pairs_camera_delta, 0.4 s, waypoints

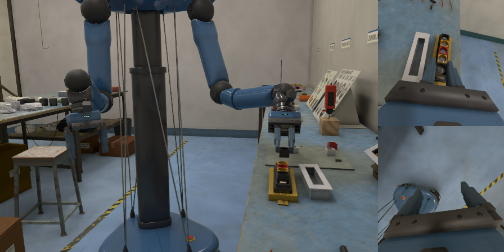R -310 80 1019, 16 99 0, -79 12 -60, 94. L 276 61 948, -18 74 -64, -97 -3 24, 27. Base. Camera 330, -2 -98 -19

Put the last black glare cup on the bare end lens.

L: position x=-8 y=+12 z=-9 rotation rx=-0.4 ry=+0.2 rz=+0.1 grip=-4 | base forward=+0 left=+0 turn_left=+0.0
